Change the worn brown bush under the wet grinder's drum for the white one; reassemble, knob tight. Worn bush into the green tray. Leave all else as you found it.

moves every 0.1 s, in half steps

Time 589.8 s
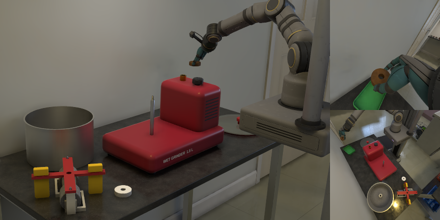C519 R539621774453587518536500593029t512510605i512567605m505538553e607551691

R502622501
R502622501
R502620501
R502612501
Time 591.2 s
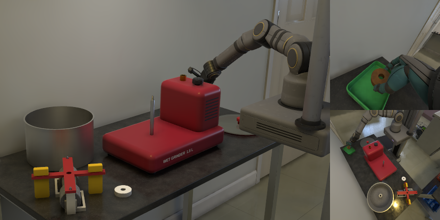C519 R540659774453587518535500594029t512510605i512567605m505538553e599573696

R493516495
R488536492
R488556492e488550499
R495562497
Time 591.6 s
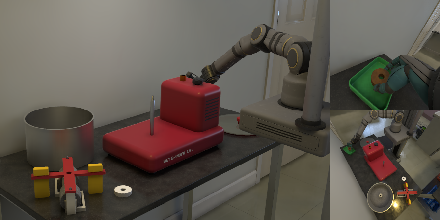C519 R538665773453587518535500594029t512510605i512567605m505538553e597577695

R500556500
R500544500
R500526500
hold
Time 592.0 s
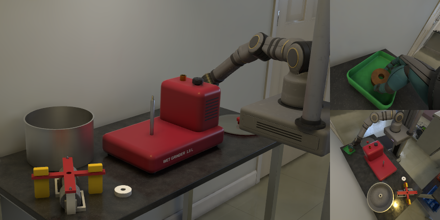C519 R538673773453587518535500594029t512510605i512567605m505538553e596585695

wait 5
Rt501519497i502482497
R500498500500498500500t501500500i500499500
Rt500499500i500501500
R500496500t500499500i500501500
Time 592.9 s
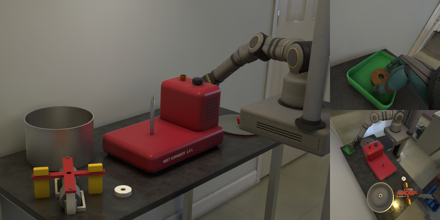C519 R538673773453587517535500594032t512508605i512569605m505538553e596585695

R500480500t500499500i500502500
R500458500t500498500i500502500
R502430501t500492499i501508500m500499504
R500412500t500490499i501512500m500499506
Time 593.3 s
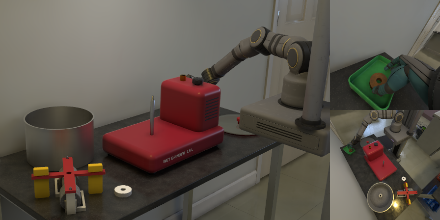C519 R538665773453587517535500594039t512504604i512574605m505537554e597580695

R500394500t500492500i501508500m500498506
R500382500t500497500m500500505
R500374500m500500504
R500372500m500501503e529420486
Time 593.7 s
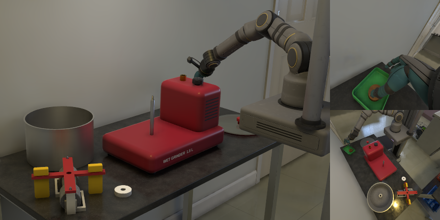C519 R538645773453586518535500594047t512498604i513580605m505536561e600565695

R502372501e530428484
R500372500e530434482
R500370500e526438479
R500372500
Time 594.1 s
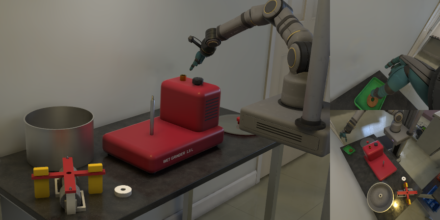C519 R538623773453587518534500594047t512499604i513580605m505537562e605553692

R500378500
R500390500
R500412500
R500436500
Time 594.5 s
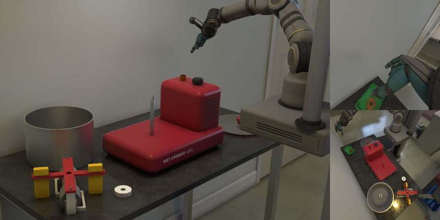C519 R538605773453587517534500594047t512499604i513580605m505537562e609545688

R500464500
hold
R499496502
hold
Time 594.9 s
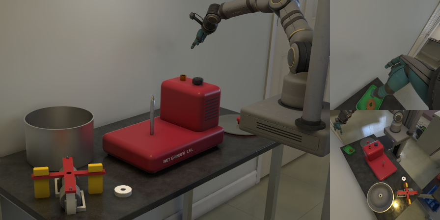C519 R538601773453587517534500594047t512499604i513580605m505537562e609544688

hold
B500501500
B500508500
B500520500
B500535500
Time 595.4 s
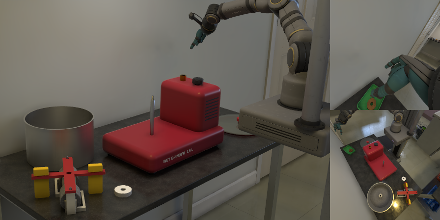C519 R536602772453587517534500594047t512499604i513580605m505537562e607544685

B500548499
R496498495 B500557499
B500563499
B500565500
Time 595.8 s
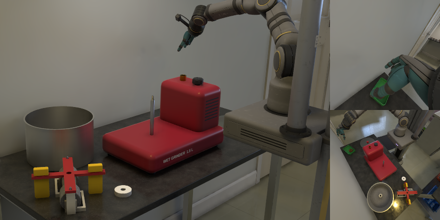C519 R521601755453587517535500594047t512499604i513580605m505537562e592544670

B500563499
B500556499
B500546499
B500533500
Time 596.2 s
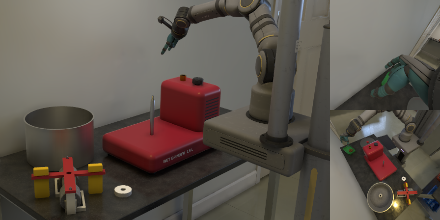C519 R505601738453587518535500594047t512499604i513580605m505537562e576544653

B500519500
hold
hold
hold
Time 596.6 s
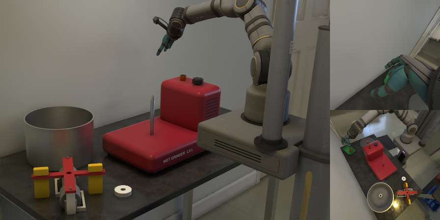C519 R502601735453587518535500594047t512499604i513580605m505537562e573544649

hold
hold
hold
hold
R495502479500496500500
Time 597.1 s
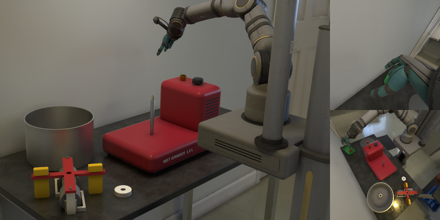C519 R502601735453587518535500594047t512499604i513580605m505537562e573544649

R490504454500490500500
R479506420500484500500
R475508398500480500500
R469510379500476500500
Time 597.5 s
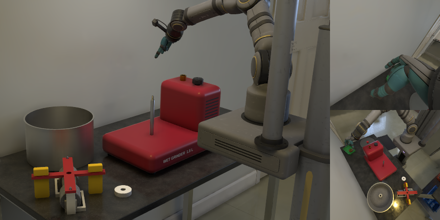C519 R499602724452586514528499596047t512499604i513580605m505537562e575538645

R467512371500474500500
R468512366498472499500
R468514366498472499500
R471512366498472499500
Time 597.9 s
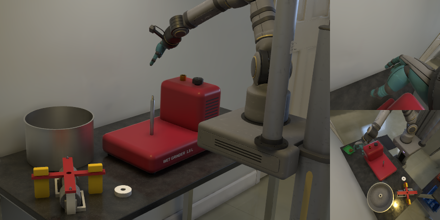C519 R494604701451587507512499599047t512499604i513580605m505537562e575529636

R471514366497472501500
R474514365497472501500e498470453
R472516367500472500500e498476457
R475520367500474500500e496480463
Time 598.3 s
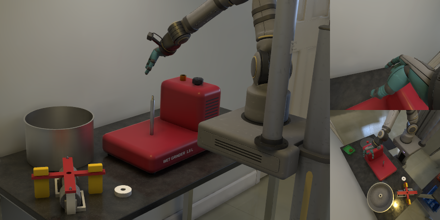C519 R489607677450587498495499600047t512499604i513580605m505537562e575523627

R475524367500474500500
R477532368498474499500
R477538370498474499500
R480546374498474499500
